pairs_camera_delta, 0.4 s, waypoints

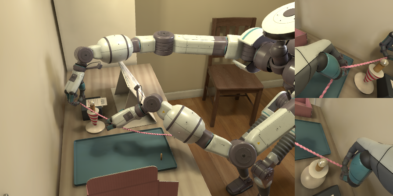R -356 28 1406, 2 81 59, -53 51 -68, 0, tips 24 47 134, 28 66 136, 9 55 81. L -182 124 1334, -57 31 76, 62 -45 64, 0, tips 21 -51 153, 33 -62 155, 9 -62 155. Base. Camera 1759, 0 -82 -57

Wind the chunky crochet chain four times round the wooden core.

R: position x=+61 y=-38 z=+52 rotation rx=-0.3 ry=+0.0 rz=+0.0 thumb thumb_x=+1 thumb_y=+5 thumb_z=-3 index index_x=+1 index_y=-5 index_z=-2 middle middle_x=+0 middle_y=-1 middle_z=+1 | L: position x=+0 y=-2 z=+1 rotation rx=-0.1 ry=+0.0 rz=+0.0 thumb thumb_x=+1 thumb_y=-8 thumb_z=-3 index index_x=-1 index_y=+5 index_z=-2 middle middle_x=+0 middle_y=+4 middle_z=-2 | base forward=+0 left=+0 turn_left=+0.0
